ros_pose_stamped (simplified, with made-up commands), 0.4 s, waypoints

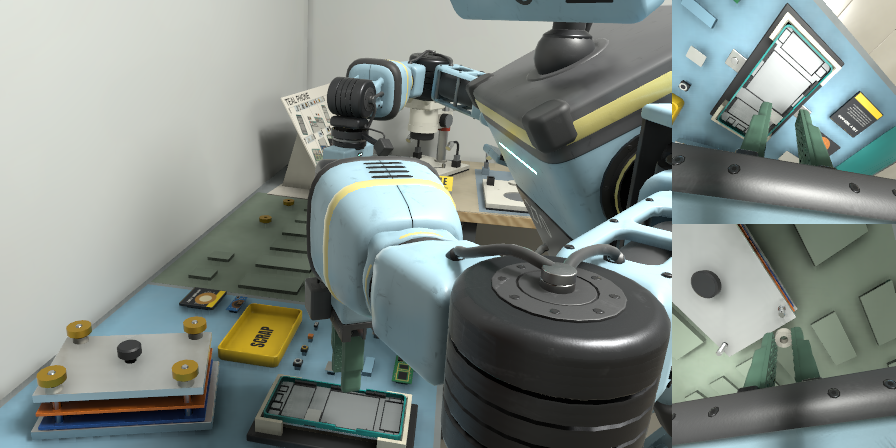R 397 -296 880, 1 0 -100, 51 86 0, 17. L 395 200 850, -1 0 -100, -29 96 0, 27. Base. Camera 409 729 1221, 1 -94 -35, -100 -2 3
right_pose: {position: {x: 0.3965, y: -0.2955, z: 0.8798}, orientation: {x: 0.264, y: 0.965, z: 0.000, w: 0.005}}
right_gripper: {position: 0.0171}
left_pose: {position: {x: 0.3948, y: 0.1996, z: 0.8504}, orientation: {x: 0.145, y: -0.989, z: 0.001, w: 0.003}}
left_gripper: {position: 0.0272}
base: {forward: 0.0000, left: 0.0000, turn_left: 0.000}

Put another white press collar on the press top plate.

right_pose: {position: {x: 0.3904, y: -0.2912, z: 0.8817}, orientation: {x: 0.264, y: 0.965, z: 0.000, w: 0.002}}
right_gripper: {position: 0.0126}
left_pose: {position: {x: 0.3949, y: 0.1995, z: 0.8503}, orientation: {x: 0.145, y: -0.989, z: 0.001, w: 0.003}}
